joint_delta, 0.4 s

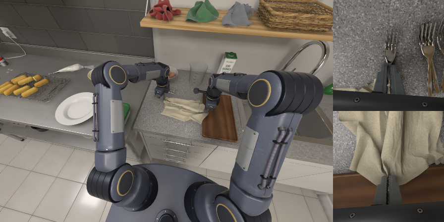R joints -27 44 -24 87 -5 55 102, 519 -133 44, 0 0 -100, 100 0 0, 2. L joints 0 54 12 69 -33 65 -83, 595 152 15, 0 0 -100, 95 -30 0, 5. Torso joints 540. Base. Head 11 54. Camera 46 15 635, 58 12 -81, 20 -98 0

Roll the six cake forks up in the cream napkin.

R500500500500500500500498 L510496501493501506486498 B500500500
